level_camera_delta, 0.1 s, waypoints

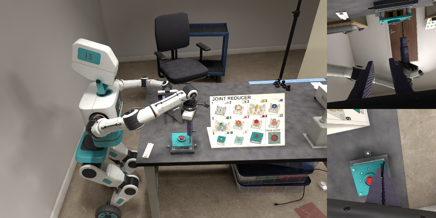R 94 848 968, 0 100 0, -34 0 -94, 3. L -19 828 1199, 3 0 -100, 100 0 3, 36. Base. Camera 990, -3 57 82, 100 6 0

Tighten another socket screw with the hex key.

R500500501500490500497 L500500499500501500500 B500500500
